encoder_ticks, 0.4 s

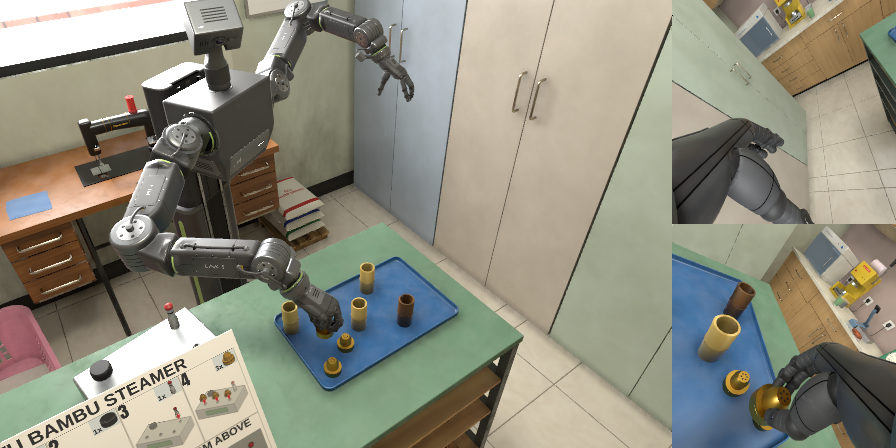R joints 58 70 -57 92 74 -56 9, 569 -391 111, 1 0 -100, 98 20 1, 19, tips 13 24 104, 20 56 105, 6 55 105, -8 35 48, -18 34 44. L joints 27 118 -15 122 103 -55 27, 413 390 295, 0 0 -100, -100 0 0, 81, tips 13 10 103, 18 -89 104, 3 -90 105, -11 -90 102, -24 -88 86. Torso joints 732. Base. Camera 915 -991 929, -36 70 -62, 89 45 -2
2710,2841,1399,3094,2888,1413,2148,19,13,24,104,20,56,105,6,55,105,-8,35,48,-18,34,44,2354,3387,1875,3436,3216,1427,2351,81,13,10,103,18,-89,104,3,-90,105,-11,-90,102,-24,-88,86,732,0,0,2048

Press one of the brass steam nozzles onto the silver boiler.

2630,3079,1414,3189,3094,1498,2005,4,16,53,91,17,39,99,4,40,98,-8,35,48,-18,34,44,2353,3387,1876,3436,3215,1428,2352,81,13,10,103,18,-89,104,3,-90,105,-11,-90,102,-24,-88,86,732,0,0,2048
